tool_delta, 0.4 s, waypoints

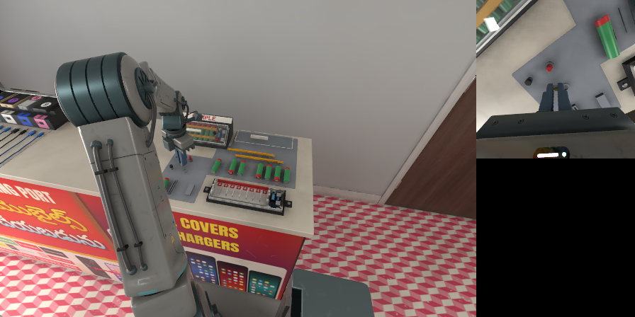R -196 553 591, -1 100 -1, 74 0 -67, 7. Base. Head -77 42. Camera 584, 0 68 74, 100 0 0

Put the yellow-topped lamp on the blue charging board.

R523565458500500500493 B500500500
